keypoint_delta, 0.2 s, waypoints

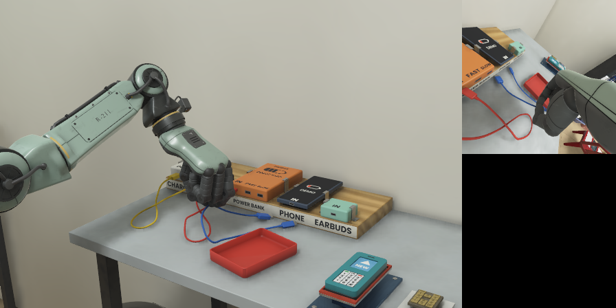R -59 474 1086, 0 100 1, 81 1 -58, 0, tips 22 48 130, 25 62 132, 8 54 76, -13 52 68. Base. Camera 543, -1 32 95, 100 3 0

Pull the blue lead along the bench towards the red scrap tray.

R487520484498500502503500495t503519487i504481486m500500500r500500500 B500500500
